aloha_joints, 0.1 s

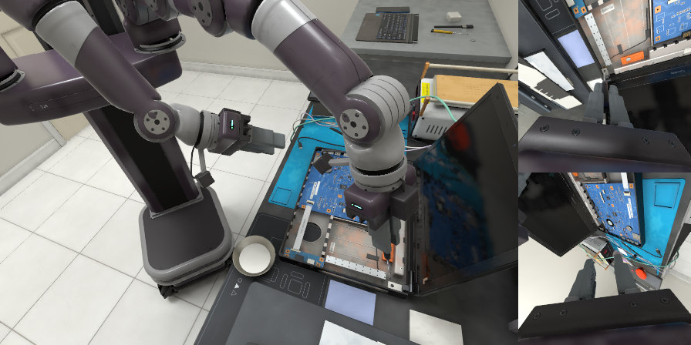R joints -44 56 17 75 122 38 154, 433 326 935, 14 86 -49, -60 -32 -73, 32. L joints 20 79 -2 38 0 45 -5, 678 408 887, 32 11 -94, -26 97 2, 11. Torso joints 731. Camera 811 177 1291, -66 19 -73, 38 92 -10
[0.341, 1.383, -0.034, 0.665, 0.006, 0.783, -0.086, 0.12, -0.759, 0.973, 0.300, 1.304, 2.126, 0.666, 2.690, 0.34, 0.731]

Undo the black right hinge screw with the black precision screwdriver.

[0.342, 1.385, -0.032, 0.658, 0.009, 0.788, -0.570, 0.00, -0.759, 0.973, 0.300, 1.304, 2.126, 0.666, 2.690, 0.34, 0.731]
